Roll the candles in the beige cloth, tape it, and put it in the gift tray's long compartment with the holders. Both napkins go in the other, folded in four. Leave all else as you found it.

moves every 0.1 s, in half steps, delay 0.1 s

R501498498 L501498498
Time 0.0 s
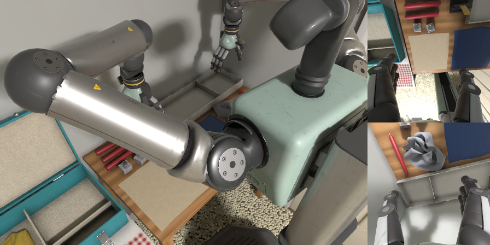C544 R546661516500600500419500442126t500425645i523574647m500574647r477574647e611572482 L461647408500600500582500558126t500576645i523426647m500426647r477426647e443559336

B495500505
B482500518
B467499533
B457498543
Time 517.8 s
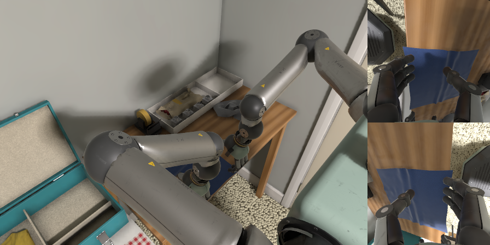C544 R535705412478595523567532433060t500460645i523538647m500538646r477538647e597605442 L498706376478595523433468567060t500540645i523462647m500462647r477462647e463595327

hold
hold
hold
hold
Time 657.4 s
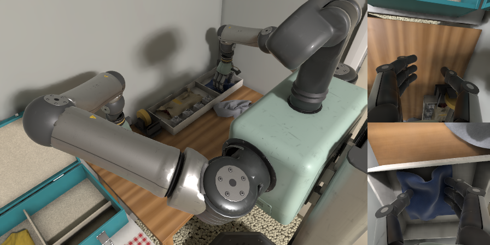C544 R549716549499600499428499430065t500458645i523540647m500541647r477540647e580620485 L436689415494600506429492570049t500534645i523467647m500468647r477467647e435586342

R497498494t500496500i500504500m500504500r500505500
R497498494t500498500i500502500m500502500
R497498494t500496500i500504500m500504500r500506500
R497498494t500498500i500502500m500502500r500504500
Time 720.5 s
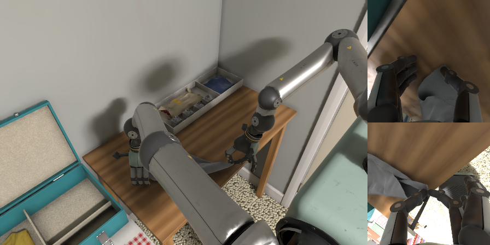C544 R543709411468595501595532501000t500489644i523578645m500506644r477578645e623606444 L454717403499599488502512599048t500534645i523467647m500468647r477467647e483617347

hold
R497500497
Lt500503500
hold
hold
hold
Lt500502501
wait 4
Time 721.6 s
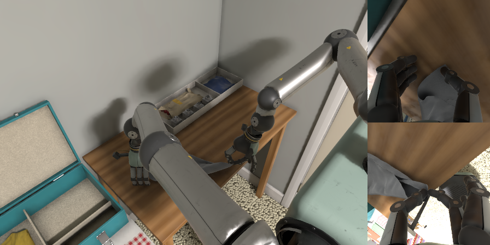C544 R542709411468595501595532501000t500489644i523578645m500506644r477578645e622606444 L454717403499599488502512599049t500534645i523467647m500468647r477467647e483617347

hold
L500496494t500500501i500501500m500501500r500501500
L502490496499498499500t500499500
L503482497t500496500i500502500m500502500r500502500
L504474499499498501500t500498500
L504472499499498501500t500497500m500502500
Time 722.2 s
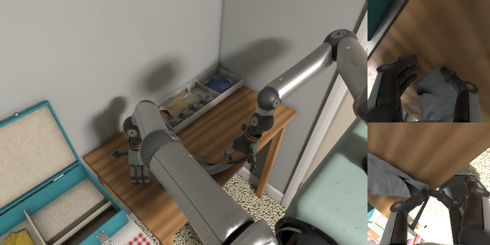C544 R542709411468595501595532501000t500489644i523578645m500506644r477578645e622606444 L454715404500599487501513599047t500533645i523469647m500469647r477468647e484616347

L507478499i500502500r500502500
L514482504500496500500t500497499m500502500
L522486510501494499500t500498500m500502500
L534486517503494500500t500497500
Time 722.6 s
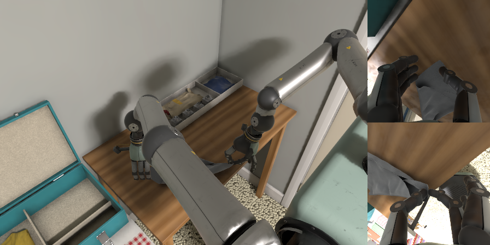C544 R542709411468595501595532501000t500489644i523578645m500506644r477578645e622606444 L456710406500599487499513599042t500531645i523470647m500470647r477470647e485614348

L544486522503494500500t500494499i500503499m500503499r500503499
L555488528503492500500t500499500i500501500m500501500r500501500
L558490531506492500500t500496499i500503500m500503500r500503500
L559492530506492500500t500501500i500501500m500501500r500501500
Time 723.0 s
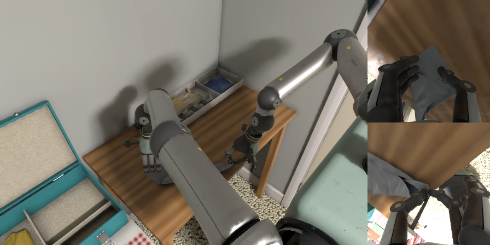C544 R542709411468595501595532501000t500489644i523578645m500506644r477578645e622606444 L466708412501599489493511599037t500527645i523472646m500472646r477472646e489613351

L555492528506490500500t500500501i500499500m500501500r500499500
L551494527504492502500t500496500i500502500m500502500r500501500
L544496522503494500500t500499500i500501500m500501500
L537500518503494500500t500498500i500501500r500501500
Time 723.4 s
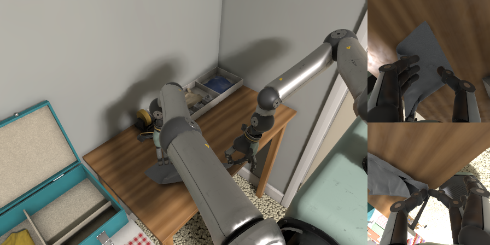C544 R542709411468595501595532501000t500489644i523578645m500506644r477578645e622606444 L477707419500600492487508599034t500526645i523473646m500474647r477473646e495613354

L532502514504494499500t500495499i500503500m500503500r500503500
L529506511504494499500t500501500m500501500e515506508
L526508511504494502500t500498500i500501500m500501500r500501500
L526510511504496502500t500502500i500501500r500502500
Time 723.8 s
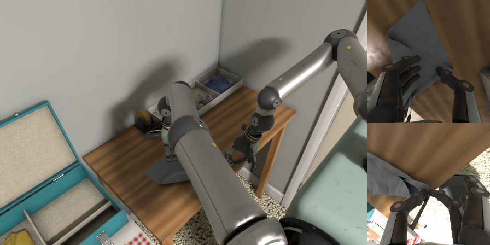C544 R542709411468595501595532501000t500489644i523578645m500506644r477578645e622606444 L484708423501600495483506598030t500523645i523475646m500476646r477475646e499614356

L525512510503496500500t500501500i500501500m500501500r500501500
L518510505
L515508502501498501500r500501500
L507504499503498500500
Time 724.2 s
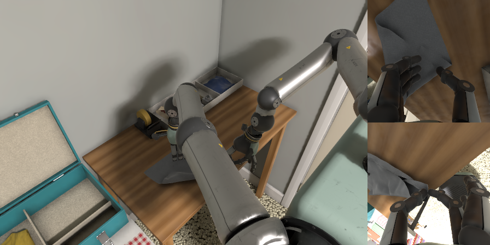C544 R542709411468595501595532501000t500489644i523578645m500506644r477578645e622606444 L489711427501600496480504598030t500525645i523476646m500477646r477476646e504616357

hold
L500498494
hold
hold
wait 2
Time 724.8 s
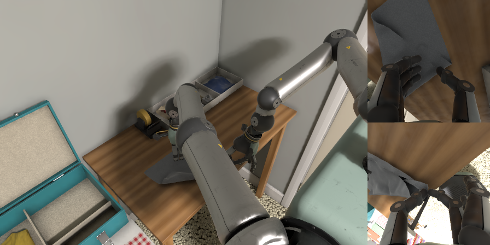C544 R542709411468595501595532501000t500489644i523578645m500506644r477578645e622606444 L490711427501600497480503598030t500525645i523477646m500477646r477477646e504617357

L499498490
L501498489
hold
hold
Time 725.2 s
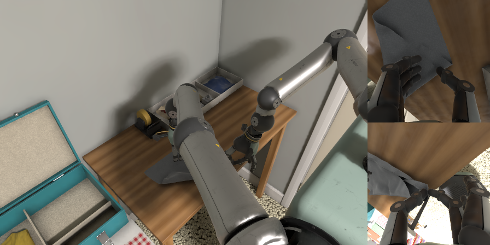C544 R542709411468595501595532501000t500489644i523578645m500506644r477578645e622606444 L490711426501600497480503598030t500525645i523477646m500477646r477477646e502616357

L500496494
hold
R499498496 L499498493
R496498493 L496498490 B500497500
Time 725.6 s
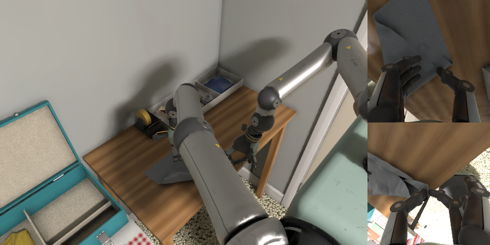C544 R542709411468595501595532501000t500489644i523578645m500506644r477578645e622606444 L489711426501600497480503598030t500525645i523477646m500477646r477477646e502616357

R491498490 L492498485 B500494500
R488498487 L490498482 B500491500
R485498484 L485498481 B500489500
R483498481 L483498478 B500487500
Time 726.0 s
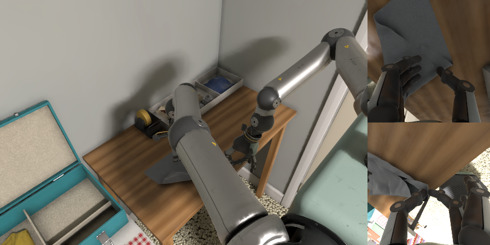C544 R542709411468595501595532501000t500489644i523578645m500506644r477578645e621606446 L489711426501600497480503598030t500525645i523477646m500477646r477477646e500615357

R480498478 L481498476 B500486500
R480498478 L480498475 B500486500
R480498478 L480496475 B500486500
R483498481 L484496479 B500487500
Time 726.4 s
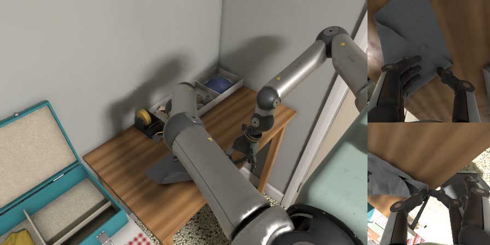C544 R542709411468595501595532501000t500489644i523578645m500506644r477578645e618606450 L489711426501600497479503598030t500525645i523477646m500477646r477477646e497613357

R484498482 L485498481 B500489500
R488498487 L488498484 B500491500
R491498490 L491498487 B500494500
R495498494 L496498493 B500497500
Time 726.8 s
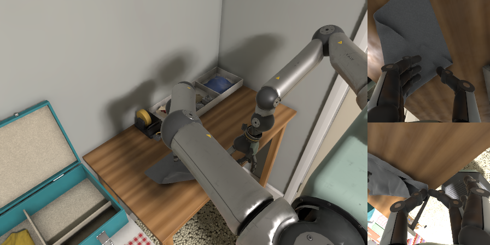C544 R542709412468595501595532501000t500489644i523578645m500506644r477578645e616606453 L490711426501600497479503598030t500525645i523477646m500477646r477477646e495611358

hold
hold
hold
hold
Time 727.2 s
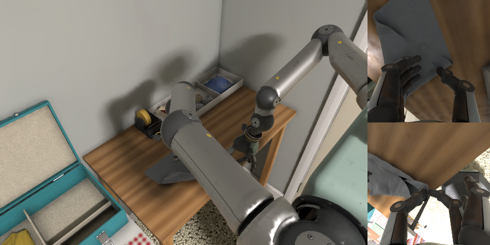C544 R542709412468595501595532501000t500489644i523578645m500506644r477578645e616606453 L490711426501600497479503598030t500525645i523477646m500477646r477477646e495611358

hold
hold
L500500497
L500504497
L501508499
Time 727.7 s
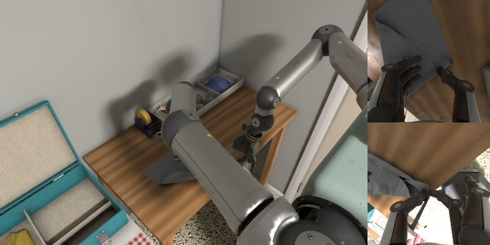C544 R542709412468595501595532501000t500489644i523578645m500506644r477578645e616606453 L490711427501600497479503598030t500525645i523477646m500477646r477477646e496611358

L503512500497500500500
L503516500
L503518500497500500500
L501516499
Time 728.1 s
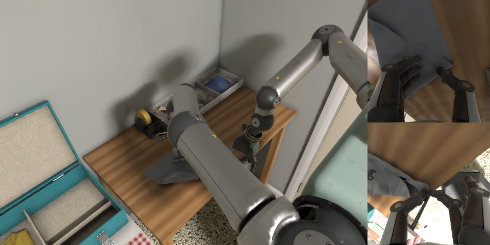C544 R542709412468595501595532501000t500489644i523578645m500506644r477578645e616606453 L490715427501600495480505598030t500525645i523477646m500477646r477477646e499614360

L503514500497500500500
L501510499
L504506499
hold
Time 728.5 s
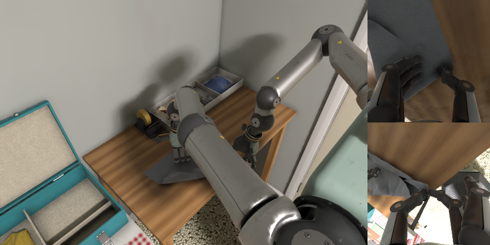C544 R542709412468595501595532501000t500489644i523578645m500506644r477578645e616606453 L490718428501600494479507598030t500525644i523477646m500477646r477477646e504618363

hold
L500500494t500503501i500498500m500498500r500498500
L502500493t500504501m500497500
L502500490t500507501i500496500m500495500r500496500
L501500489501500499500t500506501i500499500m500498500r500498500
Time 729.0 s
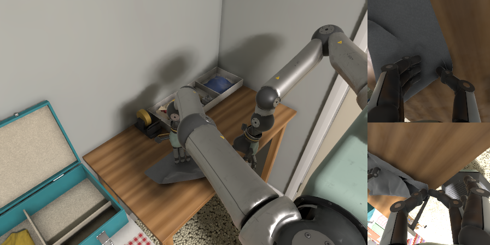C544 R542709412468595501595532501000t500489644i523578645m500506644r477578645e616606453 L490718428501600494480506598031t500524644i523475646m500476646r477476646e504619363

L501502489503500500500t500509501i500496500m500496500r500496500
L501502489i500498500m500499500r500498500
L502500487t500511501i500495500m500496500r500495500
L502500487501500501500t500508501i500498500m500499500r500498500
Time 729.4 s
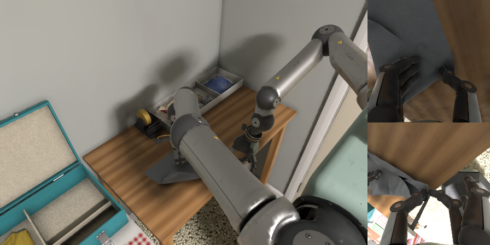C544 R542709412468595501595532501000t500489644i523578645m500506644r477578645e616606453 L491718427501600495480505598040t500529645i523472646m500472647r477472646e500617361

L502500487t500510500i500496500m500495500r500495500
L502500487501500499500t500507500m500497500r500498500
L503500489t500509500i500495500m500494500r500495500
L502500490m500497500r500497500
